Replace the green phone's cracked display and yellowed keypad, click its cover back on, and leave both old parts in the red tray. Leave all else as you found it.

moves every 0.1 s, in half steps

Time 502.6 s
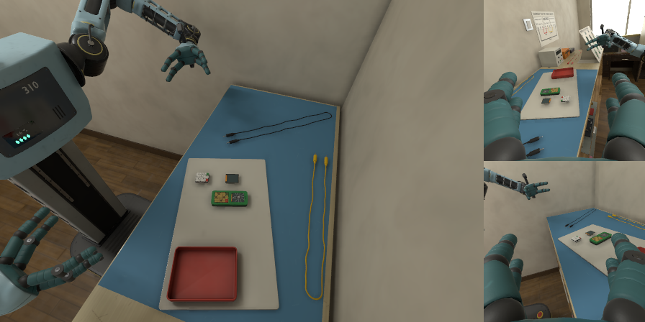C550 R419608291552507585584513447112t519434631i519566631m481566631r481434631e331640276 L458591422509507401402518493112t519566631i519434631m481434631r481566631e385552480

R498500500 L498498500
B502505499
B505516498
B510531495
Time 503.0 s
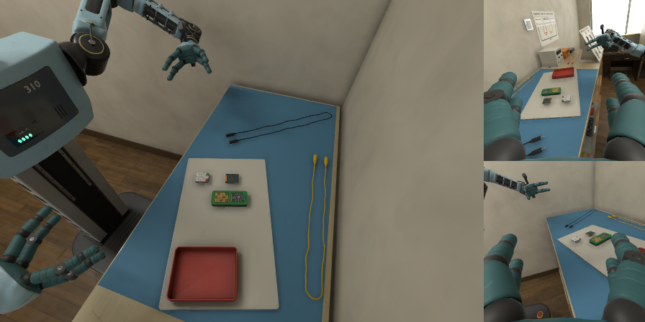C550 R420608292552506585584513447112t519434631i519566631m481566631r481434631e333640278 L459590423508507401402519493112t519566631i519434631m481434631r481566631e387552482

B515544493
B518552492
L505504505 B519554493
B517549493
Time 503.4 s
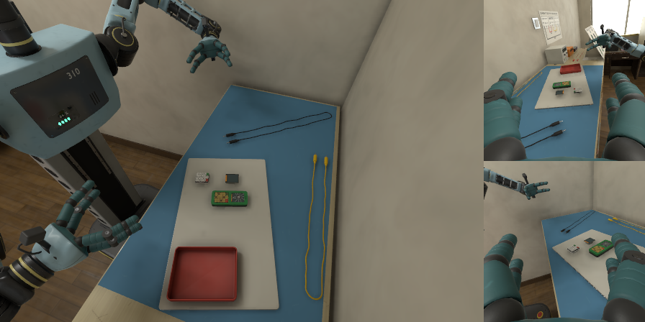C550 R435608309554507584583513445112t519434631i519566631m481566631r481434631e345640294 L477591438506507400402518495112t519566631i519434631m481434631r481566631e403552496

B513537494
B507522496
hold
hold
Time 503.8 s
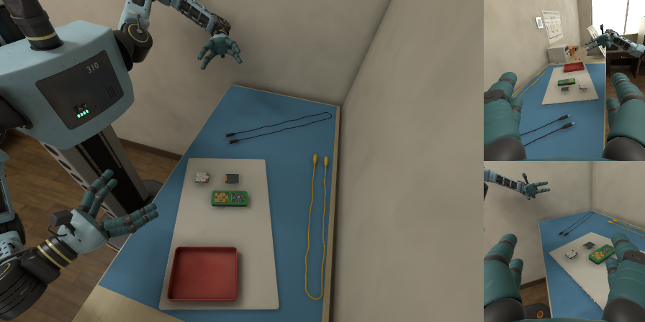C550 R440608314555507583582513445112t519434631i519566631m481566631r481434631e351640302 L483591443505507400402518496112t519566631i519434631m481434631r481566631e412552504

hold
hold
R503498505
hold
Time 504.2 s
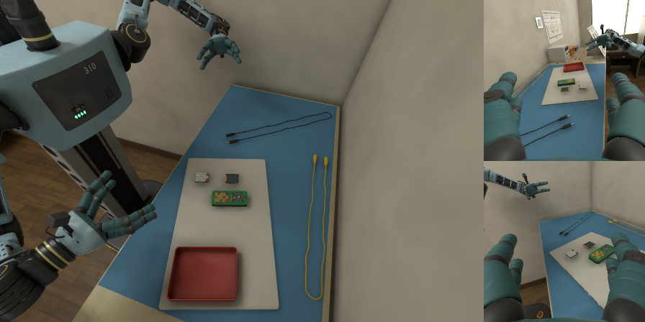C550 R440608313555507583582513445112t519434631i519566631m481566631r481434631e351640302 L483591443505507400402518496112t519566631i519434631m481434631r481566631e412552504

hold
hold
hold
hold
hold
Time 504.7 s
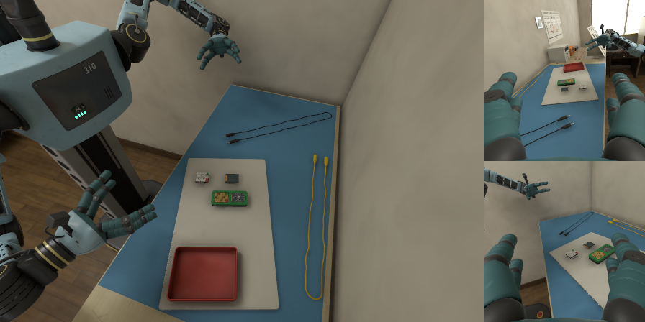C550 R440608313555507583582513445112t519434631i519566631m481566631r481434631e351640302 L483591443505507400402518496112t519566631i519434631m481434631r481566631e412552504

Rt500504502i500498501m500498501r500502501
Rt500527508i500491504m500491504r500509504
Rt500555508i500471509m500471509r500529509
Rt500576496i500453508m500453508r500547508
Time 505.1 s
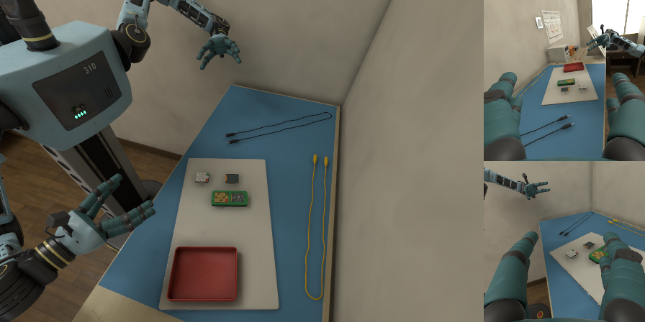C550 R440608313555507583582513445064t519471641i519551637m481551637r481449637e351640302 L483591443505507400402518496112t519566631i519434631m481434631r481566631e412552504

Rt500577478i500455505m500455505r500545505
Ri500470501m500470501r500530501
Rt500525485i500487499m500487499r500513499
Rt499511493i500483498m500492499r500508499
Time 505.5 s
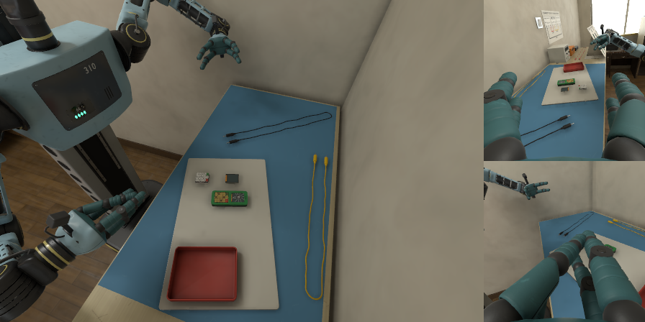C550 R440608313555507583582513445000t519520629i519531641m481515640r481485640e351640302 L483591443505507400402518496112t519566631i519434631m481434631r481566631e412552504

Rt495504496i500479495m500490494r500510494
Rt490491502i500476484m500494486r500505486
Rt486483502i500484471m500498472r500502472
Rt487482501i500488470m500503470r500497470
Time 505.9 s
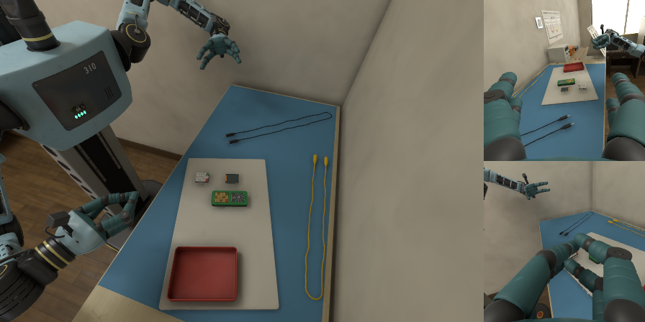C550 R440608313555507583582513445000t507508631i519516627m481507624r481492624e351640302 L483591443505507400402518496112t519566631i519434631m481434631r481566631e412552504

Rt492488500i500494475m500505479r500495479
Rt496494500i500497486
Ri500502494m500504497
Ri500501497m500502497r500498497
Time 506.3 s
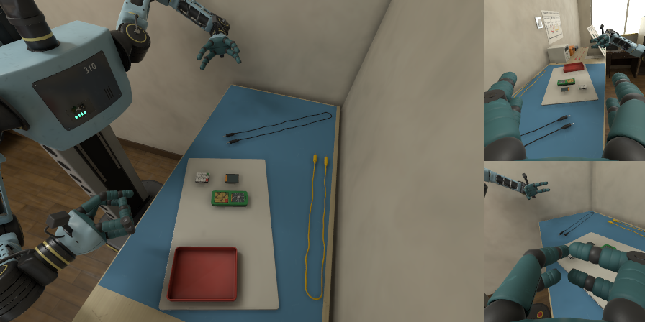C550 R440608313555507583582513445000t502499632i519513607m481512608r481488608e351640302 L483591443505507400402518496112t519566631i519434631m481434631r481566631e412552504

R502500500498502502500t499500500i500501498m500501497r500499497 L496504497501504496500t500489500i500511500m500511500r500489500
R511500504493504503500t499502500 L496512491500510488500t500488500i500512500m500512500r500488500
R526504512488510508500 L493526482503520474500t500489500i500511500m500511500r500489500
R543508519481516512500t499501501i500499499 L492540472505532458500t500489500i500511500m500511500r500489500
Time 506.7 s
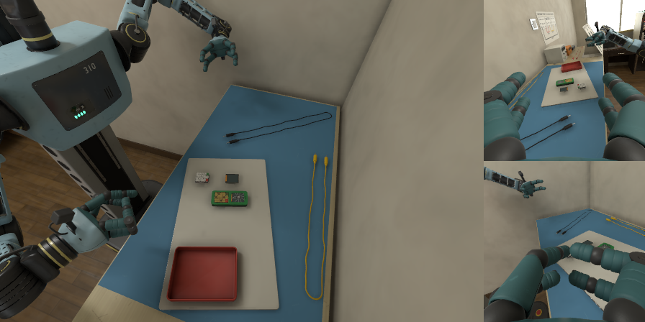C550 R442608314557511581581512442000t501501632i519513606m481512605r481487605e352639301 L482593441500507400403525502092t519554631i519446631m481446631r481554631e414554504

R558512524476522516500 L489552463507542446500t500489500i500511500m500511500r500489500
R568516526470526518500 L488558459509550437500t500489500i500511500m500511500r500489500
R574520528467528520500 L489564455508552432500t500489500i500511500m500511500r500489500
R576524528465530519500 L488570450504554429500t500496500i500510500m500510500r500490500
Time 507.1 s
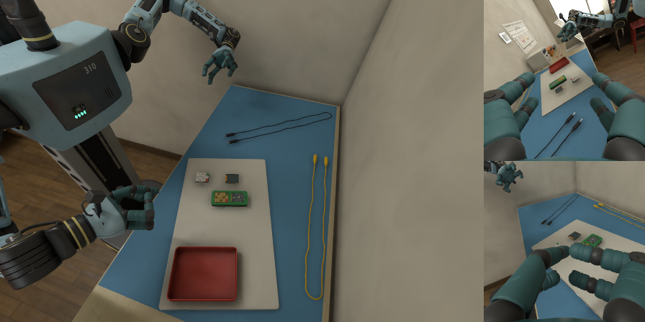C550 R453611318564529571572510431000t501500633i519513605m481512605r481487605e355637297 L481603435478515404420554526066t519540631i519458631m481458631r481542631e424561506

R577530530467530522500 L488574449500554431500t500496500i500504500m500504500r500496500
R581536533469530522500e558482475 L489574447496556430500t500497500i500504500m500504500r500496500
R587544534470530524500e573486484 L493570447496556430500t500492499i500509499m500509499r500491499
R591552535470530526500e587488496 L497566446494556429500t500498500i500502500m500502500r500498500
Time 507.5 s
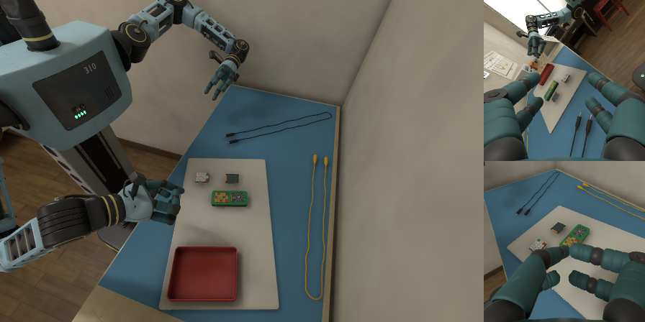C550 R466618323569547555560506420000t501500633i519512605m481512605r481487605e363634293 L479614427458525413455578544053t519535631i519465631m481465631r481535631e435570504

R593558536472530527500 L501560447494556431500
R591562535472528527500 L503556447490558432500
R581560531475526523500 L505552446488558432500
R564552526480522518500 L507546444485558434500
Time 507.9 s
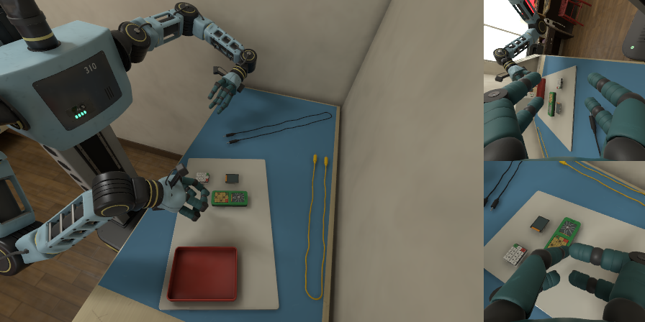C550 R480628328567563538548502412000t501500633i519512605m481512605r481487605e377633294 L479623420445538426500589546056t519536631i519464631m481464631r481536631e446580500

R545538518485516513500 L510540441485560434500
L513532439485560436500
L513526437485560436500
L518518434482560437500
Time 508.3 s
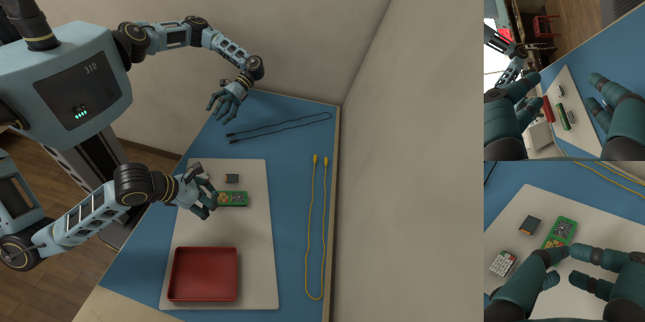C550 R484631329566568531543500410000t501500633i519512605m481512605r481487605e383632296 L482629411439553441542585532056t519536631i519464631m481464631r481536631e456588493

L518510432482562437500
L521502429480564439500
L521498427480564439500e559518424
L524498423482564441500
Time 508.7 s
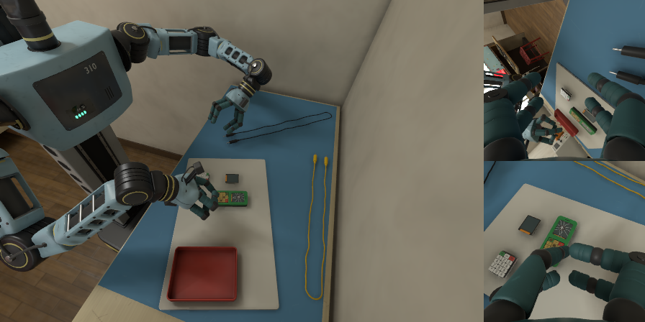C550 R485631330566568531543500410000t501500633i519512605m481512605r481487605e383632296 L485630401440567455573568504056t519536631i519464631m481464631r481536631e464593483

L525496421482564441500
L525496417484566441500
L524496415483568443500
L523496411483568443500
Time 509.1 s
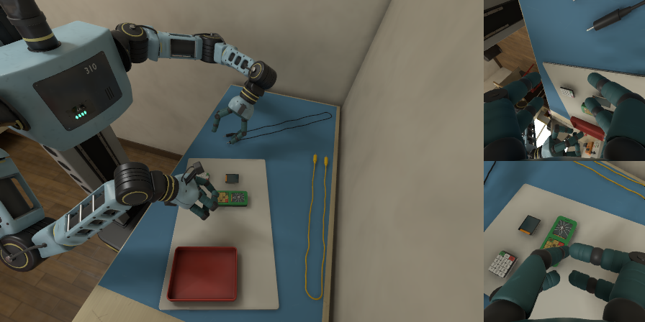C550 R485631330566568531543500410000t501500633i519512605m481512605r481487605e383632296 L490631389449580469585543470056t519536631i519464631m481464631r481536631e472594470

L523498409483568443500
L522498404485568444500
L520498402487570444500
L517498397489570445500
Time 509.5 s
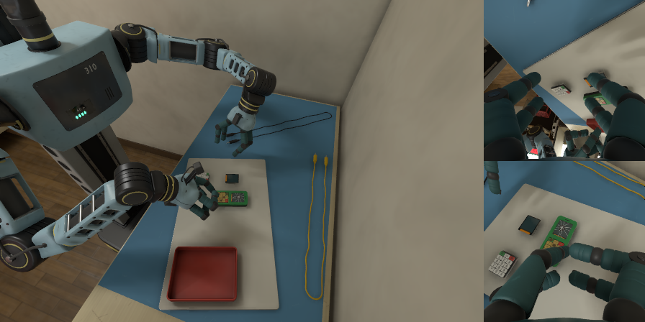C550 R484631329566568531543500410000t501500633i519512605m481512605r481487605e383632296 L494631375464591478576515437056t519536631i519464631m481464631r481536631e478594455

L517498391489570445500
L512500384489570443500
L508500383491570443500
L503500388495570444500
